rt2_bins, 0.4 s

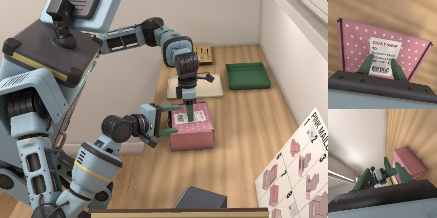R 496 -175 181, 76 60 -24, -19 -15 -97, 70. L 539 17 86, 1 0 -100, 8 -100 0, 50. Base. Camera 577 -1160 764, -10 87 -48, 99 7 -8

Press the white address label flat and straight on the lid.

0 128 128 128 128 128 128 93 122 161 177 128 127 128 88 128 128 128
